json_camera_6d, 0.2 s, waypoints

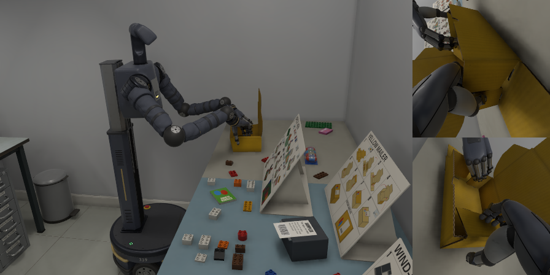R 188 5 1794, 25 88 40, 51 -47 72, 71, tips 15 4 125, 21 90 126, 4 91 126, -13 90 121, -27 90 109. L 250 -48 1998, 79 60 15, 10 -35 93, 0, tips 13 -45 121, 16 -56 125, 3 -56 125, -12 -55 121, -28 -54 109. Base. Camera 726, -5 -93 -36
{"right": {"position": [0.188, 0.005, 1.794], "rotation": [-0.824, -0.029, 0.566, 0.511, -0.471, 0.719], "gripper": 0.071, "thumb": [0.015, 0.004, 0.125], "index": [0.021, 0.090, 0.126], "middle": [0.004, 0.091, 0.126], "ring": [-0.013, 0.090, 0.121], "little": [-0.027, 0.090, 0.109]}, "left": {"position": [0.250, -0.048, 1.998], "rotation": [-0.608, 0.719, 0.336, 0.096, -0.353, 0.931], "gripper": 0.000, "thumb": [0.013, -0.045, 0.121], "index": [0.016, -0.056, 0.125], "middle": [0.003, -0.056, 0.125], "ring": [-0.012, -0.055, 0.121], "little": [-0.028, -0.054, 0.109]}, "base": [0.000, 0.000, 0.000]}

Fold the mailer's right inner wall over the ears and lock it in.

{"right": {"position": [0.179, 0.006, 1.795], "rotation": [-0.751, -0.093, 0.654, 0.620, -0.439, 0.650], "gripper": 0.079, "thumb": [0.015, -0.001, 0.125], "index": [0.021, 0.094, 0.126], "middle": [0.004, 0.097, 0.125], "ring": [-0.012, 0.095, 0.121], "little": [-0.027, 0.095, 0.107]}, "left": {"position": [0.253, -0.039, 2.004], "rotation": [-0.617, 0.714, 0.332, 0.089, -0.356, 0.930], "gripper": 0.000, "thumb": [0.023, -0.077, 0.101], "index": [0.020, -0.036, 0.116], "middle": [0.005, -0.044, 0.119], "ring": [-0.011, -0.045, 0.117], "little": [-0.028, -0.053, 0.109]}, "base": [0.000, 0.000, 0.000]}
